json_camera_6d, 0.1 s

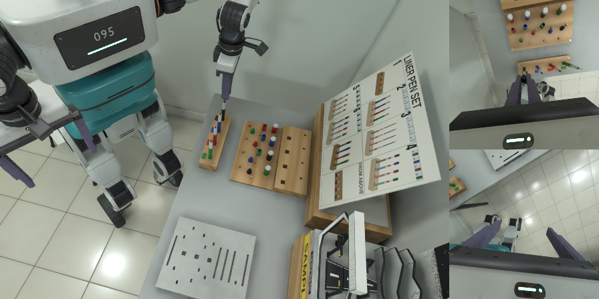R -358 30 619, -7 55 83, -75 52 -41, 128. L 5 -181 902, -7 55 83, -23 80 -55, 14. Base. Camera 817, 7 -55 -83
{"right": {"position": [-0.358, 0.030, 0.619], "rotation": [0.656, 0.653, -0.379, -0.751, 0.517, -0.411], "gripper": 0.128}, "left": {"position": [0.005, -0.181, 0.902], "rotation": [0.969, 0.235, -0.072, -0.235, 0.801, -0.551], "gripper": 0.014}, "base": [0.000, 0.000, 0.000]}

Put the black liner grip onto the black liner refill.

{"right": {"position": [-0.357, 0.030, 0.619], "rotation": [0.656, 0.653, -0.379, -0.751, 0.517, -0.411], "gripper": 0.128}, "left": {"position": [0.001, -0.174, 0.913], "rotation": [0.969, 0.235, -0.073, -0.235, 0.799, -0.553], "gripper": 0.000}, "base": [0.000, 0.000, 0.000]}
